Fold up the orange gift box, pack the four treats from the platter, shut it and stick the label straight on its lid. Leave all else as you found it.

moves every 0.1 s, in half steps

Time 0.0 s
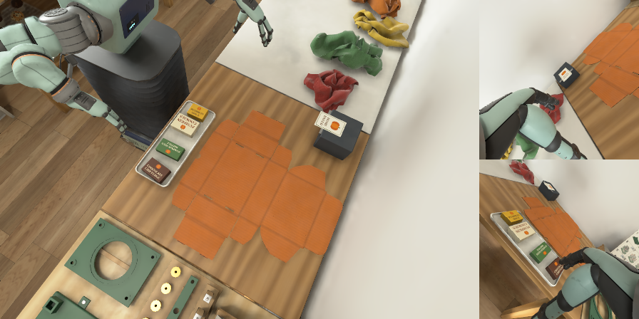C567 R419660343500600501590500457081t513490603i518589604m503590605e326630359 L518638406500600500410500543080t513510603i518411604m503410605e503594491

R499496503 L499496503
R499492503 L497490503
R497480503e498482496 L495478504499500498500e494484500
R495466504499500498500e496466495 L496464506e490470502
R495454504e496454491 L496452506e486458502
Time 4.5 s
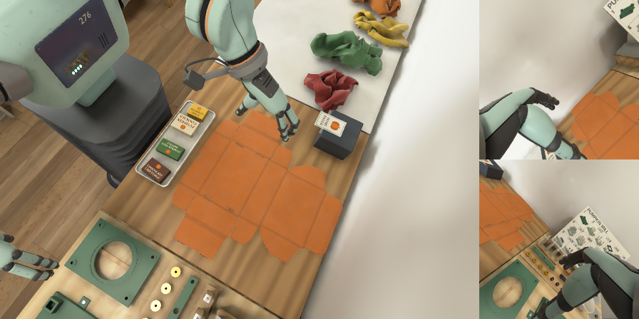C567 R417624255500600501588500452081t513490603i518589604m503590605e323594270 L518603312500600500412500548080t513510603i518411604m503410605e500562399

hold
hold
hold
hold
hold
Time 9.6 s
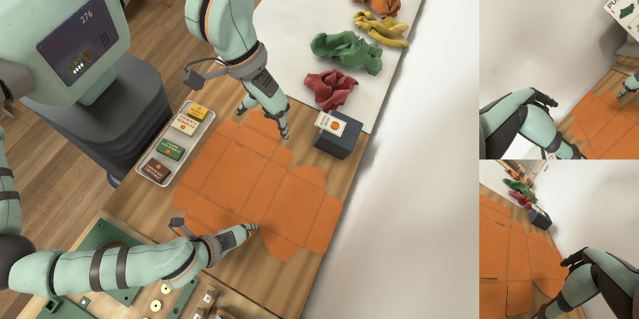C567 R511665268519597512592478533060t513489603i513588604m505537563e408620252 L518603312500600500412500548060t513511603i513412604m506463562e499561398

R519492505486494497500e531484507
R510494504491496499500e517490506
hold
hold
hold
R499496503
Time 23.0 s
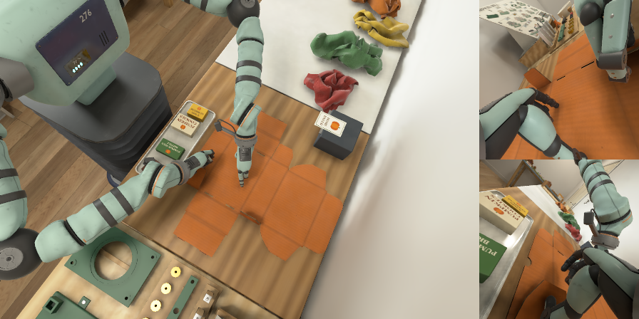C567 R484688322517598514575478562031t512509591i513568592m505537562e404633255 L514692320500600499490501599056t514508602i514416605m506463562e511623412

R509530516498500501500
R504520509
R502512504t501500500
R500502500t501501500 Lt504498500
R500478500 Li501510502
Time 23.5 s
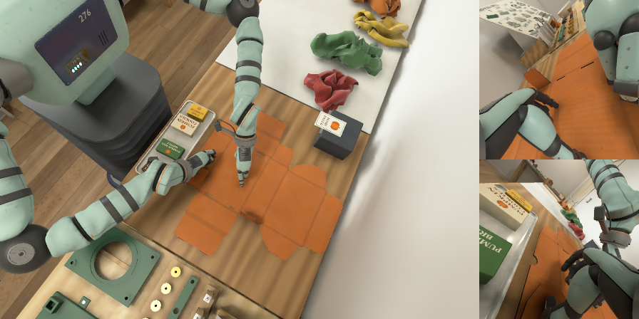C567 R484691324516598513575479562030t512510591i513568592m505537562e406637258 L513692320500600499490501599056t514508602i513416605m506463562e511623412

R497444497502500499500
R488420486t501501499 Lt503498501
R477414470504500498500 L497518503
R464442443t500501500 L497506503
R454478417500502500500 L495490504i501510502
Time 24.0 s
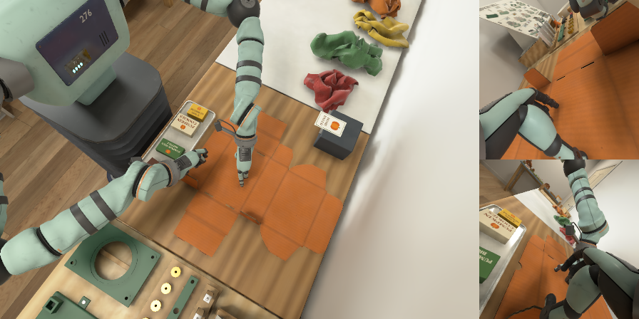C567 R478674314518597514576477561029t513511591i513568592m505537562e399623250 L513692320500600500490500599054t515507603i513417605m506463562e511622412

R453500405500510500500 L491480495504502500500
R456508403500518500500 L484474483502506499500t498502501
R470516404500534500500 L476478469502512499500t497503500i499491498
R483526410499548503500 L472488457500518500500t497503500i499487497
R491534415499554503500 L475496459500516500500i499488497
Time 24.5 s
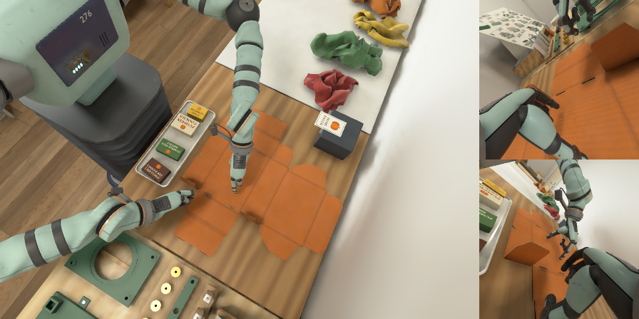C567 R470679287520598509591478536029t513511591i513568592m505537562e379616247 L508687312500600501500499600058t513510603i513416605m506463562e510620406

R498540421499554503500 L479504465500514500500i499493498
R500550446498540501500 L485512478500510500500
R500558474498522501500 L493520492
R501550493 L498520501
R503532501 L499518503
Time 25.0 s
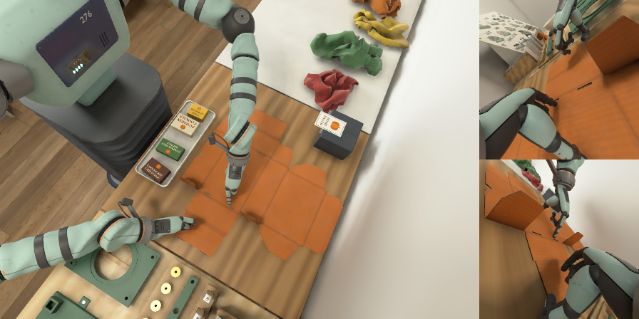C567 R470693276520598503597479513029t513511591i513568592m505537562e373629250 L506692307500600502506498600061t513511603i513410603m506463562e507624399

R506516500499502498500 L499518503
R509508496 L498524505
R513504495 L500524504
R515502494 L502524504i502501501
R516502491 Li502502501
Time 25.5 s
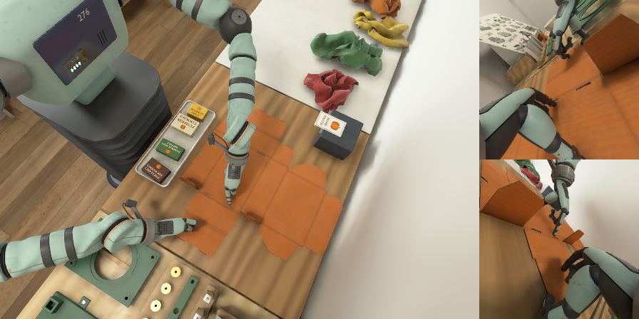C567 R472694275521598503597479512030t515510591i513568592m505537562e375631251 L505692307501600500506500600062t511512603i511410603m506463562e506625399

R518502491 Lt502498501i503502501
R517500493t497502499
R511496495t496502499 Lt503497501
Rt495503499 Li504503502
R506496500t494503499 Lt503496502
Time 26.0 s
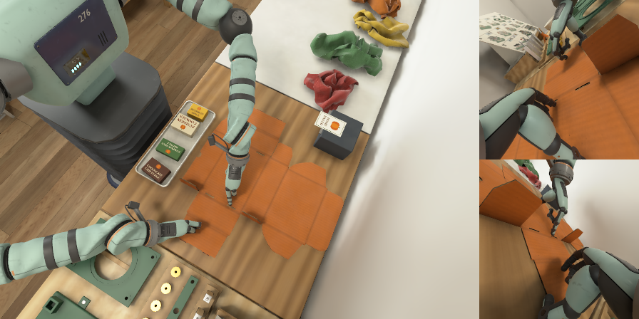C567 R474694274521598503597479512030t515510591i513568592m505537562e377631251 L506692307501600501505499600064t512513602i512409603m506463562e506625398

Lt502495502i504504502
Lt502495502
Rt495503499 Lt502495502i504506503
R506490500499498498500t495504498
R508482503500496496500 Lt502495502
